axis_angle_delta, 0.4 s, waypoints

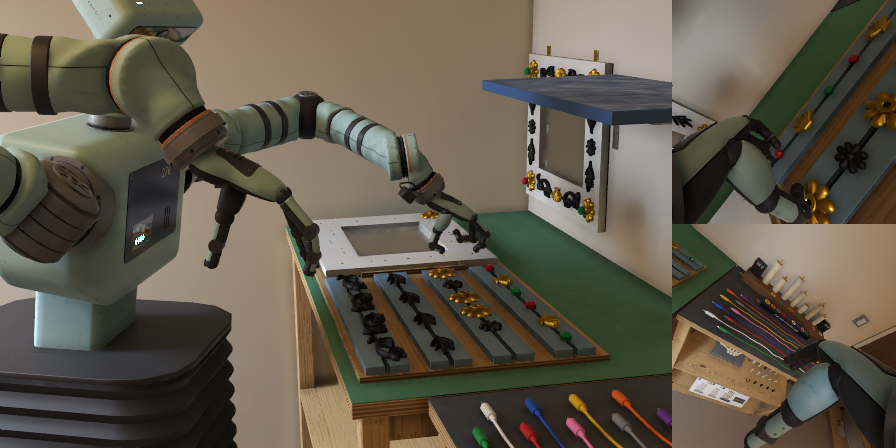R 398 -394 263, 0 0 -100, 100 0 0, 81, tips 13 -10 103, 18 89 104, 3 90 105. L 539 326 65, 1 0 -100, -98 -21 -1, 32, tips 13 -8 92, 13 -70 93, 5 -36 62. Base. Camera 638 -1148 495, -21 95 -24, 98 21 -3

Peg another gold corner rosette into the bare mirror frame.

right position: 0.0 0.0 0.0; rotation: 0.98 -0.18 0.07 0.1
left position: 3.4 -15.8 -0.4; rotation: 0.00 0.02 -1.00 11.9; gripper: 3.3; thumb: 0.0 0.0 0.0; index: 0.0 0.0 0.0; middle: 0.0 0.0 0.0
base: 0.0 0.0 0.0
